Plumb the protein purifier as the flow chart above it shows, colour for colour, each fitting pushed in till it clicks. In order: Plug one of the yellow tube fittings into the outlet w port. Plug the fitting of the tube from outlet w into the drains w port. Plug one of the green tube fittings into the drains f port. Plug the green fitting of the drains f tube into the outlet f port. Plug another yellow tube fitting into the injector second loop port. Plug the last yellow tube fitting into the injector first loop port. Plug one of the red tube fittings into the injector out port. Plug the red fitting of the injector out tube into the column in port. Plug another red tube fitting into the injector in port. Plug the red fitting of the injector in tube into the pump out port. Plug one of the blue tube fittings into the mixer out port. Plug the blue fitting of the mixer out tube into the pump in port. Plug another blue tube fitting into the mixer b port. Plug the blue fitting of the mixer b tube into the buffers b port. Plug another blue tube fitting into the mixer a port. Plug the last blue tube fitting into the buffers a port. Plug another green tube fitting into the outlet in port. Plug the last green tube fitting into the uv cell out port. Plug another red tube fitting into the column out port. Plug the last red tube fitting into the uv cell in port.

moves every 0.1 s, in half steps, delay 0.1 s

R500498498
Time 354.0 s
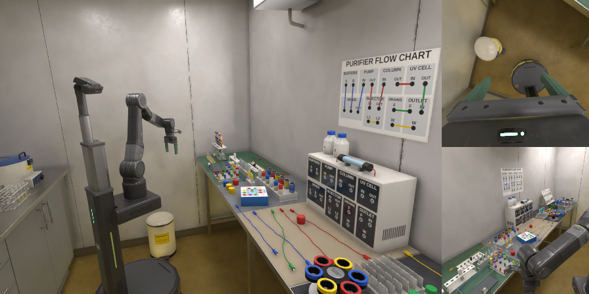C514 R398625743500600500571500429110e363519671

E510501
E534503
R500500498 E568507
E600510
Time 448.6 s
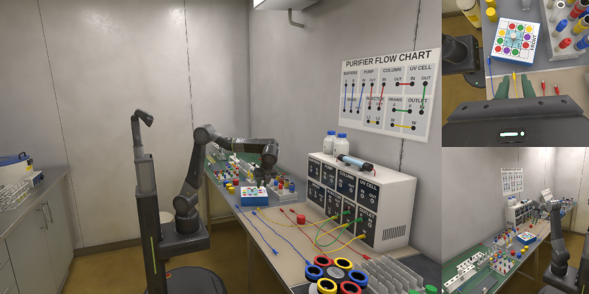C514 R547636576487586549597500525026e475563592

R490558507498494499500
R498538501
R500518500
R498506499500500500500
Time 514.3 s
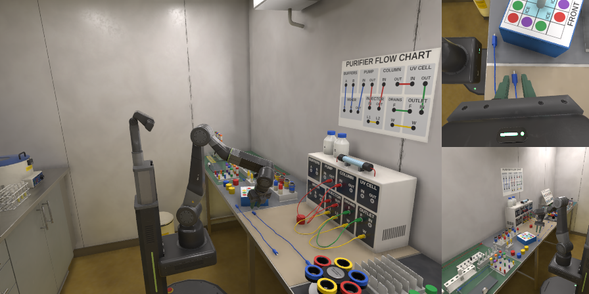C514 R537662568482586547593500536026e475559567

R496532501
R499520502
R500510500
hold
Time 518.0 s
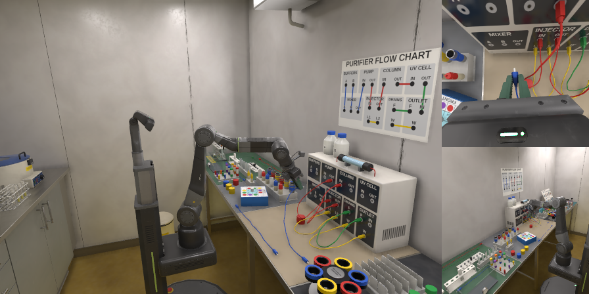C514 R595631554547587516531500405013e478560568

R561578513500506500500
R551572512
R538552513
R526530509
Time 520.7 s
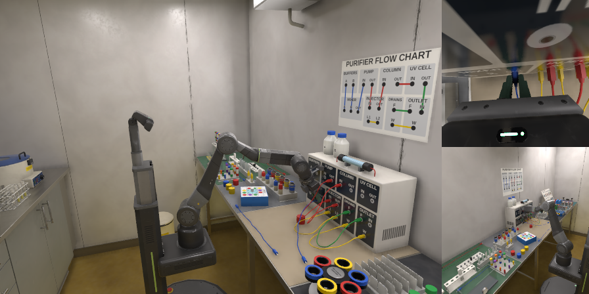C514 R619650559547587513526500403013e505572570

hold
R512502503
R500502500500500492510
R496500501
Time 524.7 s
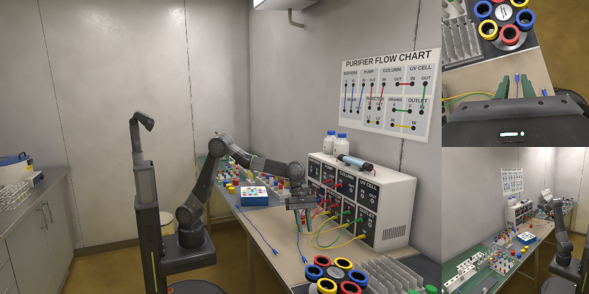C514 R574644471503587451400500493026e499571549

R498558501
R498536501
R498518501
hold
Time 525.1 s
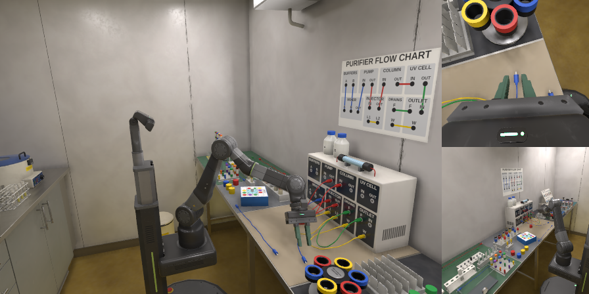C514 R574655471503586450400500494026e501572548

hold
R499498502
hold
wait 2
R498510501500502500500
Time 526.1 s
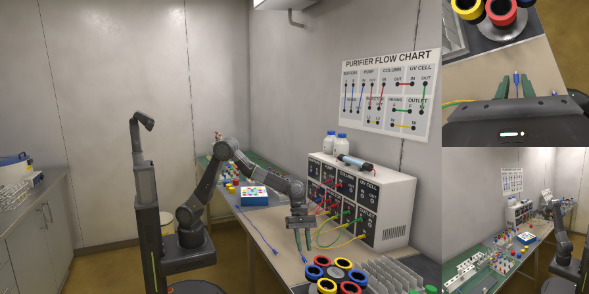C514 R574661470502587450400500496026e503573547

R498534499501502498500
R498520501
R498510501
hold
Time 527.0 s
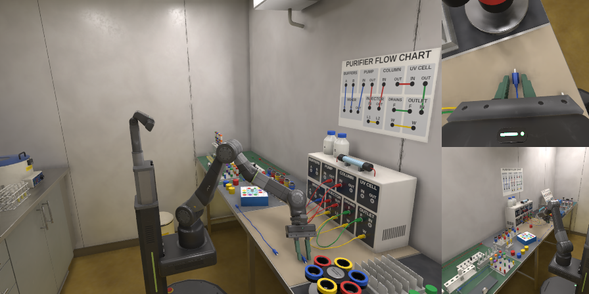C514 R574670470501587450400500497026e506576545

hold
hold
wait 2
R498484501
R498466501
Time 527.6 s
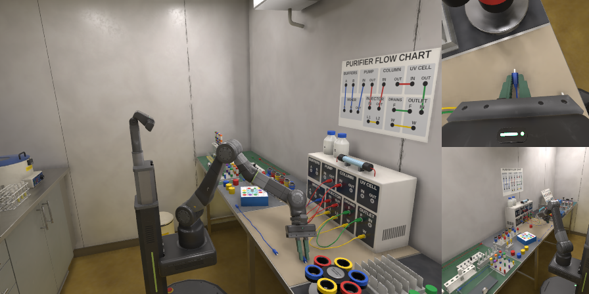C514 R574669470501587450400500497013e506575545

R498440501
R498422501
R498404501
R499398502500498500500
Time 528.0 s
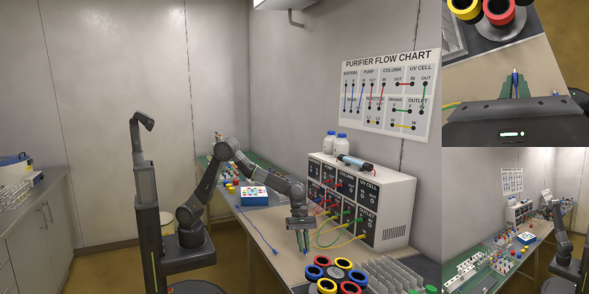C514 R574658470502587450400500497013e502573547

R503402511500494500500
R506412522500488500500
R515428542500474500500
R523446560500462500500
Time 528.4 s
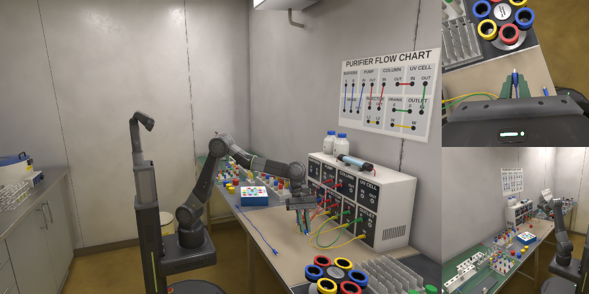C514 R575638472504587451400500493013e497569551

R529460576500452500500
R532470586500446500500
R535474589500442500500
R535474591500442500500
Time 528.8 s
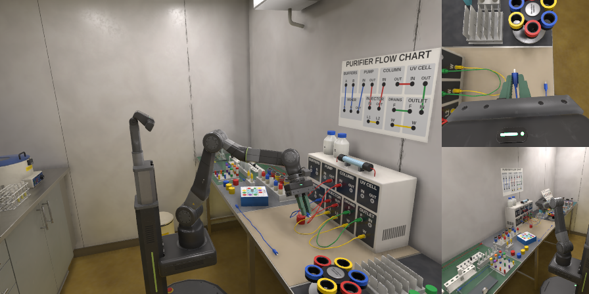C514 R581629488520587454408500460013e489565558

R535472591500442500500
R535474591502442501500
R535474589502442499500
R535472589501442498500
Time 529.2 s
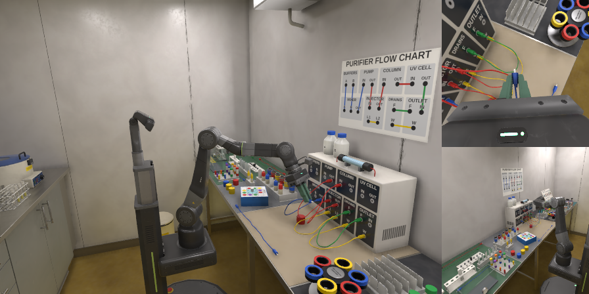C514 R588623507537587467434499425013e483562563

R535472589500442500500
R535474589500442500500
R535474591502442501500
R534476588502442501500
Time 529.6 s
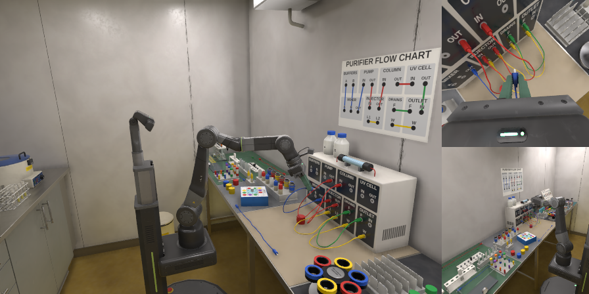C514 R596618526547587485471500404013e481561566

R537480585500444500500
R538484579500448500500
R539496567500460500500
R538508548501472498500
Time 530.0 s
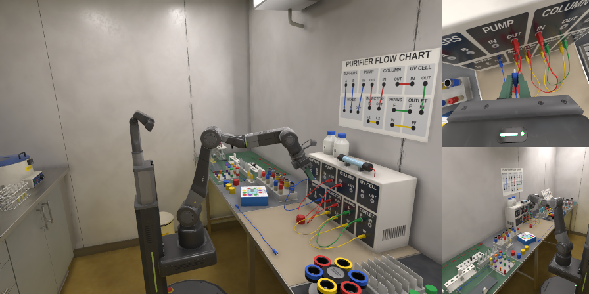C514 R604614544549587506512500401013e486563567

R533514532501484498500
R524514517
R515510506500498500500
R506504502
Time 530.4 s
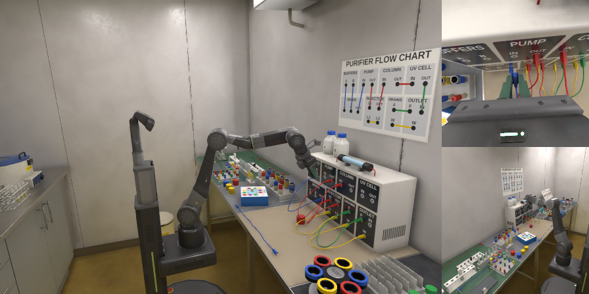C514 R612616552548587513526500403013e493566568

R500500500
hold
hold
hold
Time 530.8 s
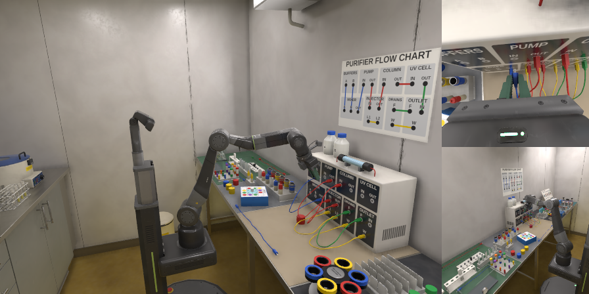C514 R613617552548587513526500404013e495566568

R507500504
R515500504
R519500505
R519496505502500499500
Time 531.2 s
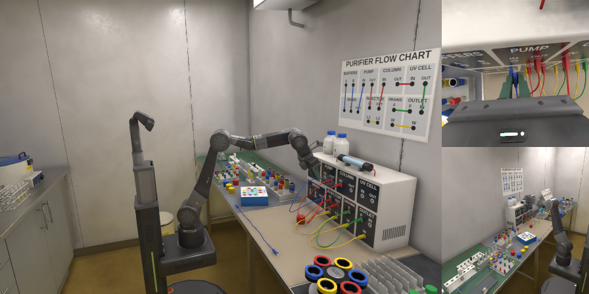C514 R615618553547587513526500404013e497567568

R517498507
R515498504
R513498506
R513498506499500498500
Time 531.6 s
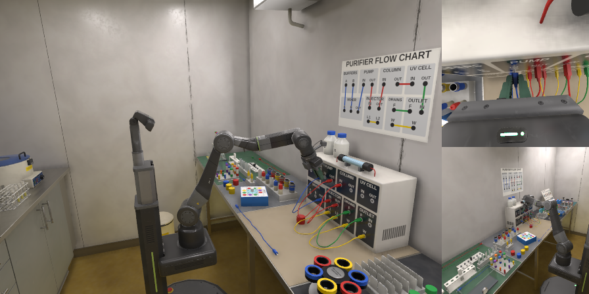C514 R619618554547587514526501404013e501569568

R515498506
R521498506502500494500
R523500506
R527500508
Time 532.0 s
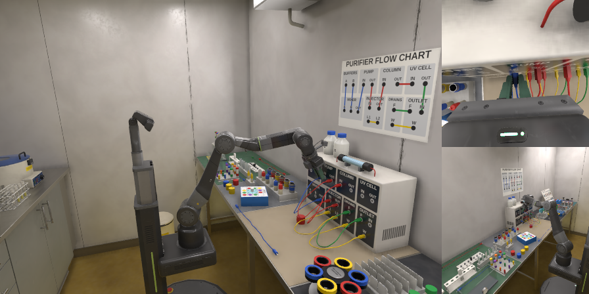C514 R620618554546588513526501404013e503570568

R531500509500500492500
R533500509501500490500
hold
R528500510
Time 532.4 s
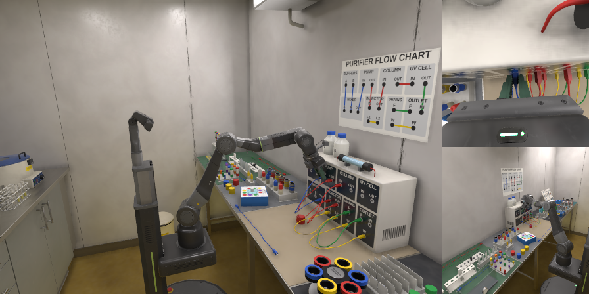C514 R621618554546588513527501404013e504571568

hold
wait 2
R513500506
R501502502503500490510
R498500501
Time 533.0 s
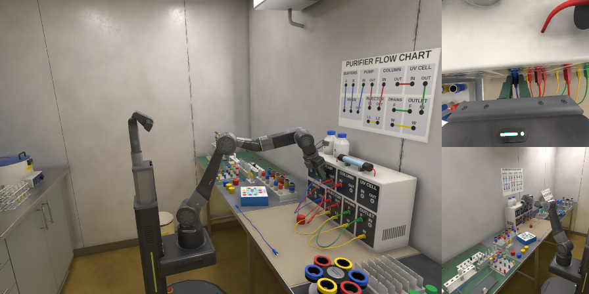C514 R621618554547587513527500404013e504571568

R499500502502500494500
hold
hold
hold
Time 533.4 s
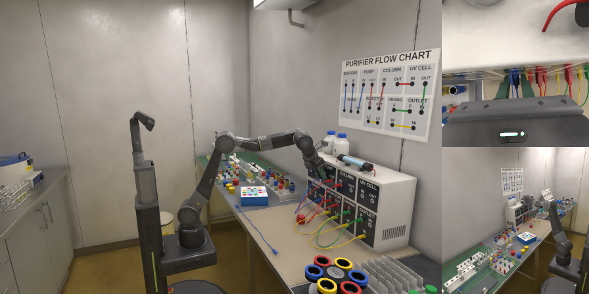C514 R621618555549586514527500404023e502570568

hold
hold
hold
hold
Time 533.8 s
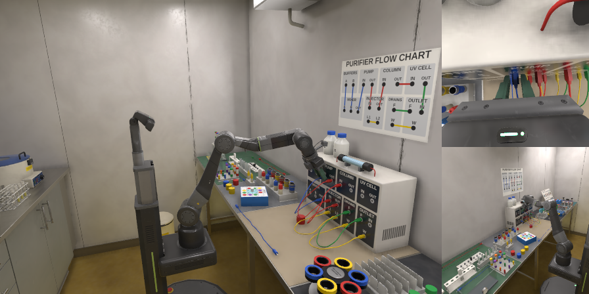C514 R621618554550586514527500404023e501569568

hold
R496498501
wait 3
R492488500
R482478497
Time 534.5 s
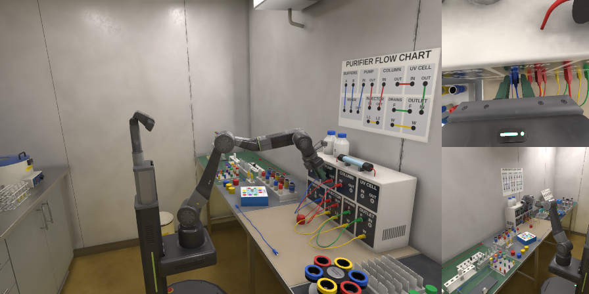C514 R621618554550586514527500404023e501569568

R464466488500504500500
R450462478500510500503
R434470461500522500500
R422488443500534500500
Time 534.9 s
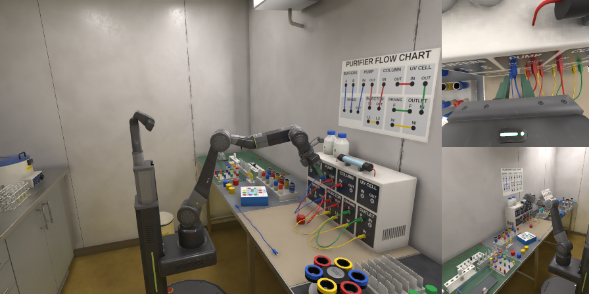C514 R613611550550586512521501402023e491565567

R418506429500544500500
R416520421499552502500
R415528416499556502500
R415530416498556501500
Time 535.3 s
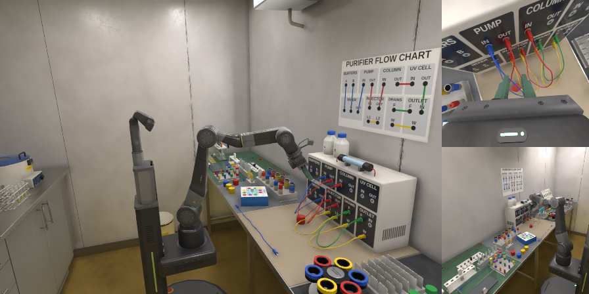C514 R598613537551586497492501400026e479561567

R415530416498558501500
R417532417500558500500
R418532415500556500500
R416530414499556502500
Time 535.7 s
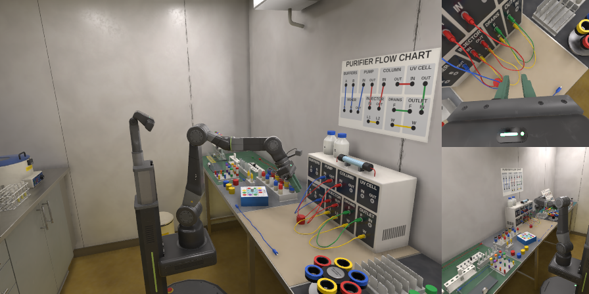C514 R580619518545586476452501412026e469558567

R415530416499558502500
R417532417499558502500
R421534418499554502500
R426538423499550502500
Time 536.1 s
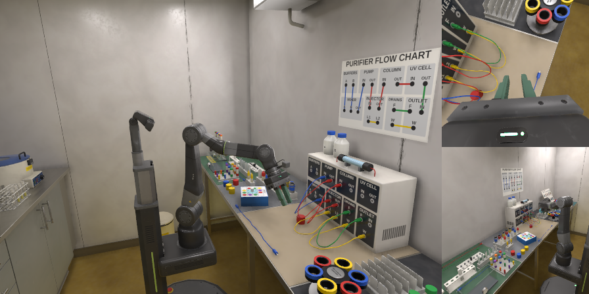C514 R563626500531586460420501440026e465558566

R440550440500542500500
R457562455500532500500
R474576474499518502500
R489584489499508502500
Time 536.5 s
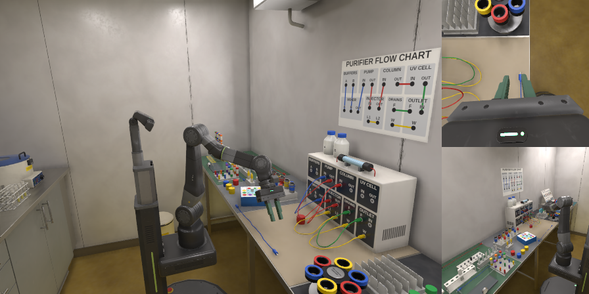C514 R549639485516587453405501469026e469559562

R496576499
R498560501
R499536502
R499516502
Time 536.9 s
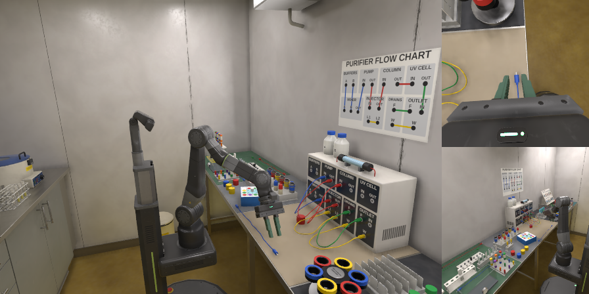C514 R548653484515587452404500470026e474560560

R499504502
R498502501
hold
hold
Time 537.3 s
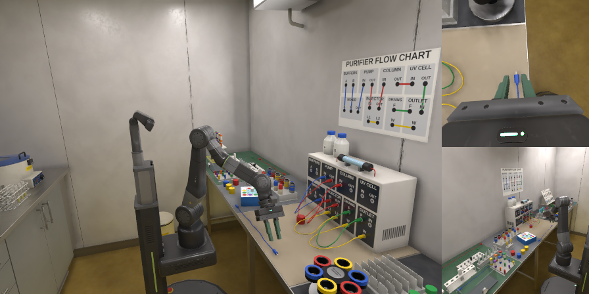C514 R548656484515587452405500470026e475560559

R499498502
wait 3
R499498502
hold
hold
R499512502
R500528500500502500500
R500542500
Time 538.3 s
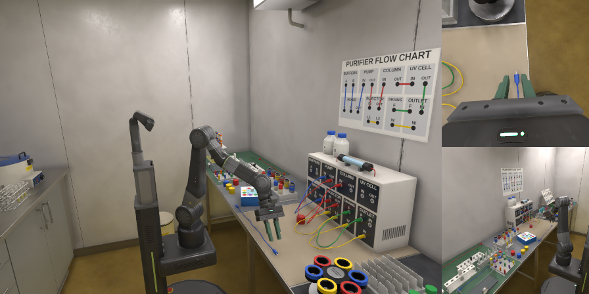C514 R548658484515587452404500470026e476561558

R499548498
R498544499
R498534499
R498522501
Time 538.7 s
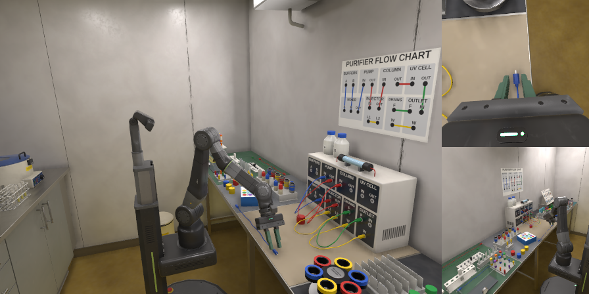C514 R549667484514587452404500471026e481562556

R498510501
R499502502
hold
R499498502500500500474
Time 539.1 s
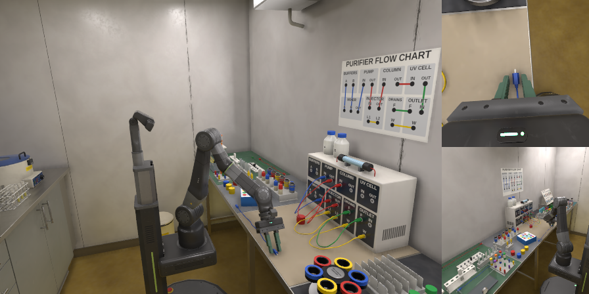C514 R548670484514587452404500471026e482563555

hold
hold
hold
hold
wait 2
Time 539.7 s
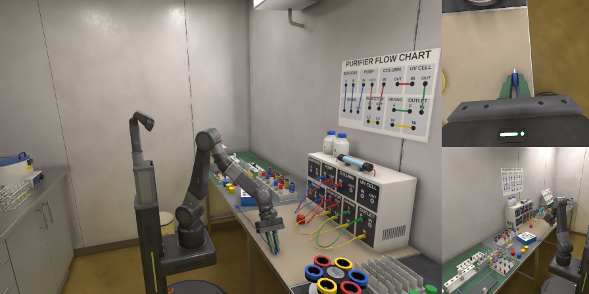C514 R548669484514587452404500471013e482563555

hold
R498484501
R498466501
R499440502
R499418502
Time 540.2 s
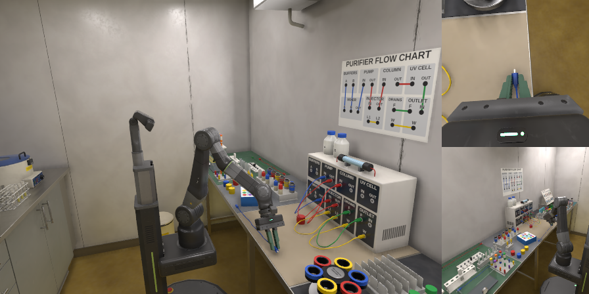C514 R548665484514587452404500471013e480562556

R499400502
R501392502500498500500
R513396504500492500500
R529406508500482500500
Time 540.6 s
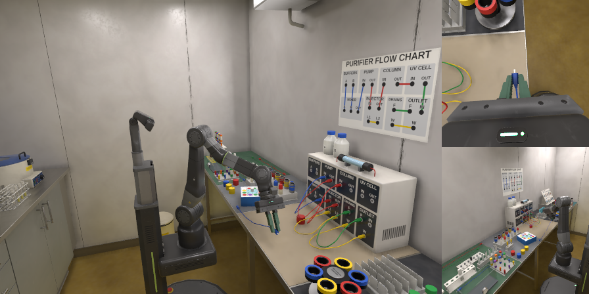C514 R549643484515587453405500470013e471559561

R550420514500468500500
R569430519500456500500
R585440524500446500500
R594446526500442500500
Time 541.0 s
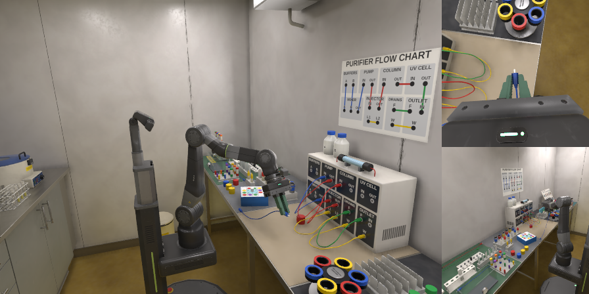C514 R561627487526587458416500446013e470559562

R596448527501440498500
R593450530501440498500
R580458541500442500500
R565470556500444500500
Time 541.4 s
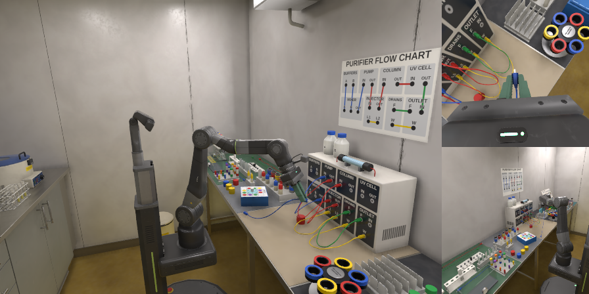C514 R581616494542587474447500415013e478561559

R541486578500452500500
R516502598500458500500
R499514616501462498500
R492522625501464498500
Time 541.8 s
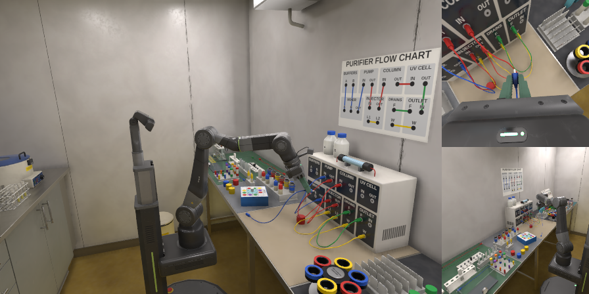C514 R589615515548587491483500402013e478560563

R496524628500466500500
R500524627500468500500
R508526627500468500500
R515528625502470501500
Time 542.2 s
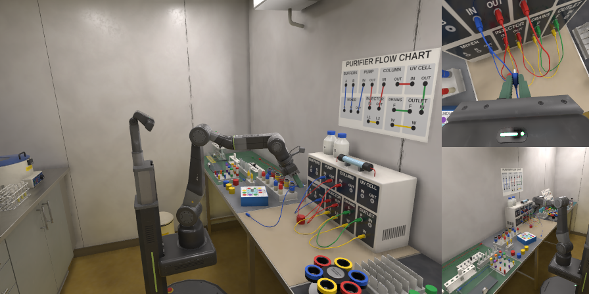C514 R589620539550587501504499400013e473559567

R523536612502472501500
R529546597500476500500
R538566573500484500500
R547580548500490500500
